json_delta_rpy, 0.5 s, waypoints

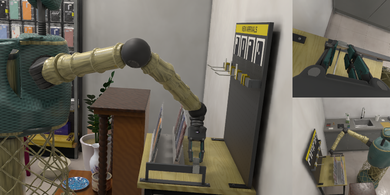R 729 -544 118, -17 -46 -87, -94 34 0, 31. Base. Camera 96 -1779 717, 28 93 -23, 96 -28 5

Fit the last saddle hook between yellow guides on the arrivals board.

{"arm": {"position": {"x": 0.3, "y": -0.7, "z": 14.2}, "grip": 0.18}}
